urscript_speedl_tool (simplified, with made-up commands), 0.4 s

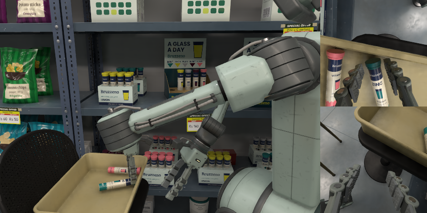R 27 462 688, -56 82 -12, -20 0 98, 55. L -113 519 856, 6 100 2, 28 0 -96, 43. Camera 1028, 0 26 96, 100 0 0

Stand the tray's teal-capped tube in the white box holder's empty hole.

right: speedl(in_tool([0.000, 0.000, 0.000, 0.00, 0.00, 0.00]), a=5)
right: rq_move(134)
left: speedl(in_tool([-0.001, 0.000, 0.026, -0.01, -0.01, 0.00]), a=5)
left: rq_move(197)
